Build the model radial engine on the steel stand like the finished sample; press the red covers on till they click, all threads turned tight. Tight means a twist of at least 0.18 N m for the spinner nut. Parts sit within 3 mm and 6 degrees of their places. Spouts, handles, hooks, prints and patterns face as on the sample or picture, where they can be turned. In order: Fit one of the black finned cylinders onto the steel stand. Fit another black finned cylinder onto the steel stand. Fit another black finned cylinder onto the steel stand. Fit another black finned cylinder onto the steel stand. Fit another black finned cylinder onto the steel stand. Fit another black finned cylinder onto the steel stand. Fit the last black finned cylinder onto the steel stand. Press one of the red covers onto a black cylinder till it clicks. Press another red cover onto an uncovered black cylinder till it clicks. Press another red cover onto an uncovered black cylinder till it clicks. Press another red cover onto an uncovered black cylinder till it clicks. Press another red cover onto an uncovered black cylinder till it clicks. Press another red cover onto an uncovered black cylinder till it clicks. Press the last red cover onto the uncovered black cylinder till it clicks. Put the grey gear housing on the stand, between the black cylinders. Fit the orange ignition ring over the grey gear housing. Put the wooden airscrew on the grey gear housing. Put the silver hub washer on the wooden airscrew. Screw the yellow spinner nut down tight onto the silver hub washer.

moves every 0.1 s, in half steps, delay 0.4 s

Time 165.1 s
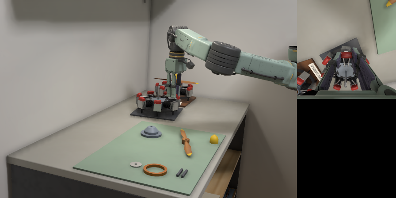C513 R529583623500600500434500425029e559533539

hold
hold
hold
R500504500
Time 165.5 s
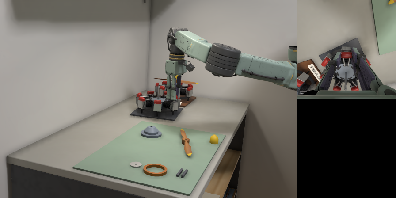C513 R529584623500600500434500425029e559534538

R502508501
R502510501
R502508501
R500510500
R500512500
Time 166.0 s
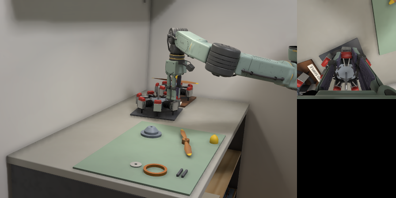C513 R529585623500600500434500425029e558535538

R500514500
R500516500499500502500
R500522500
R500526500
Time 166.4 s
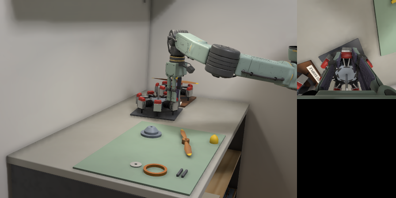C513 R530587623500600500434500425029e558536538

R498528499
hold
R500518500
R500510500
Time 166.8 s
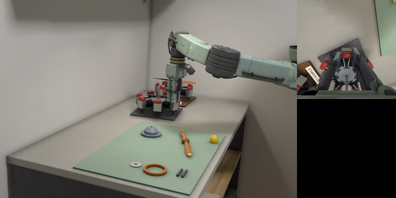C513 R530588623499600500434499425029e558536538

R500502500
R500494500
R500492500
R500492500
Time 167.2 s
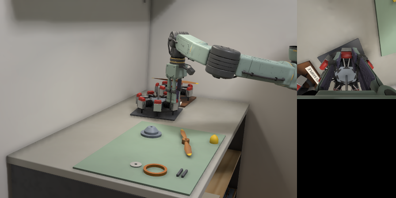C513 R529588623499600500434499425029e558536538

hold
hold
hold
hold
